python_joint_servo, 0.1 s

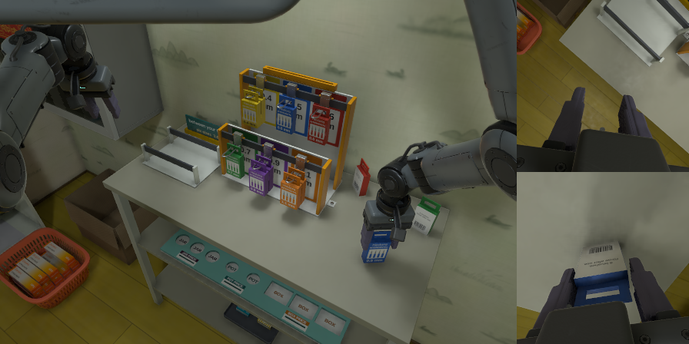R joints -25 27 -5 78 -31 -44 36, 184 -381 71, 0 0 -100, 6 -100 0, 59. L joints -22 -4 11 121 -23 -78 12, 366 271 322, 34 0 -94, 0 -100 0, 40. Torso joints 737. Base. Camera -356 -109 753, 76 2 -65, 2 -100 -1
right.servo_j([-0.444, 0.468, -0.086, 1.366, -0.540, -0.772, 0.627])
right.gripper.move(0.059)
left.servo_j([-0.388, -0.069, 0.194, 2.117, -0.406, -1.365, 0.208])
left.gripper.move(0.040)
torso.move(0.737)
base.move(0.000, 0.000, 0.000)

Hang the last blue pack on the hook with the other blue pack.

right.servo_j([-0.443, 0.467, -0.091, 1.355, -0.526, -0.756, 0.617])
right.gripper.move(0.056)
left.servo_j([-0.388, -0.071, 0.195, 2.117, -0.407, -1.365, 0.207])
